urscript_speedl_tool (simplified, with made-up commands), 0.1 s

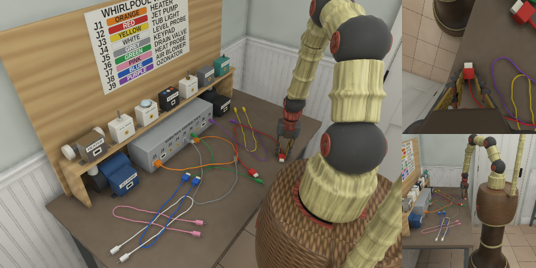R 367 916 961, 0 100 0, -97 0 24, 27. Base. Camera 1777, 0 64 77, 100 1 0

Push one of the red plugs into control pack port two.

speedl(in_tool([-0.007, 0.007, -0.108, 0.03, -0.05, 0.04]), a=5)
rq_move(255)
set_base([0.000, 0.000, 0.00])
